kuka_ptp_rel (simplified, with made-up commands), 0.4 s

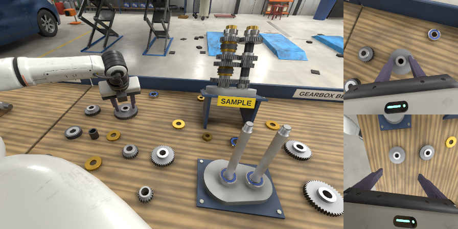R joints 99 22 -87 60 -86 99 -71, 585 -168 141, 0 0 -100, 94 34 0, 128. L joints 99 87 -106 108 -119 79 84, 431 561 32, 24 38 -89, 85 -53 0, 54. Torso joints 316. Base. Head 40 40. Camera 135 55 455, 58 49 -64, 65 -76 0

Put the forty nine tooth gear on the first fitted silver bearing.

L: PTP_REL {A1 -0.03, A2 0.00, A3 -0.01, A4 0.00, A5 -0.02, A6 0.05, A7 0.05}
L: GRIP(0.4)
